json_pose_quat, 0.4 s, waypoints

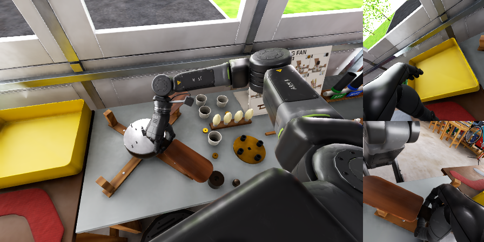R 338 -123 121, -25 -14 -96, -48 88 0, 14, tips 17 25 108, 17 64 109, 6 45 63, -10 43 56, -22 42 51. L 447 352 324, 0 0 -100, -100 0 0, 96, tips 15 12 123, 21 -106 124, 4 -106 125, -13 -107 122, -28 -104 102. Base. Head -28 52. Camera 61 -33 649, 54 -29 -79, -47 -88 0
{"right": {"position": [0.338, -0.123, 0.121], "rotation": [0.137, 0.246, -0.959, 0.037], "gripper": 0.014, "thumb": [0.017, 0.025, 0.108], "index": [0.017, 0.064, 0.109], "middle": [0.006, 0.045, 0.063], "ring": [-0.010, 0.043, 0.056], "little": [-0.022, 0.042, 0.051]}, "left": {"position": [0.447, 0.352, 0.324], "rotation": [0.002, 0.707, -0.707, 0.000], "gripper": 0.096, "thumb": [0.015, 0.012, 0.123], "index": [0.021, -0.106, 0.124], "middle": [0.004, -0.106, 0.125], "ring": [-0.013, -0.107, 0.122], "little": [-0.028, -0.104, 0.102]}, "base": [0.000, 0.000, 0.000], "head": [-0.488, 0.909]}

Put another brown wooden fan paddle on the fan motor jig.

{"right": {"position": [0.339, -0.123, 0.120], "rotation": [0.137, 0.245, -0.959, 0.037], "gripper": 0.000, "thumb": [0.015, 0.034, 0.103], "index": [0.021, 0.048, 0.101], "ring": [-0.011, 0.043, 0.056], "little": [-0.021, 0.042, 0.051]}, "left": {"position": [0.447, 0.352, 0.325], "rotation": [0.001, 0.707, -0.707, 0.000]}, "head": [-0.486, 0.907]}
